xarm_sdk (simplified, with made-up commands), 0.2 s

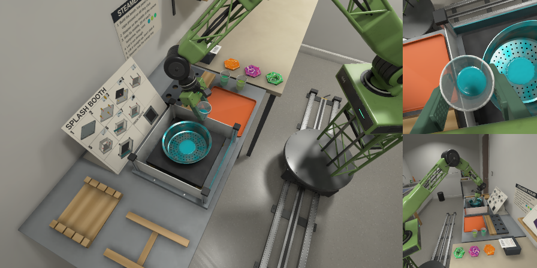R 860 139 198, -38 21 -90, 48 88 1, 53. Base. Camera 916 703 938, -4 -53 -84, -100 5 2
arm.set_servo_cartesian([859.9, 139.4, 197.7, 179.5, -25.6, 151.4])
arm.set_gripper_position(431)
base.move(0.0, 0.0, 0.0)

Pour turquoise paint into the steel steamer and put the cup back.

arm.set_servo_cartesian([820.1, 101.5, 199.6, 180.2, -27.0, 151.1])
arm.set_gripper_position(354)
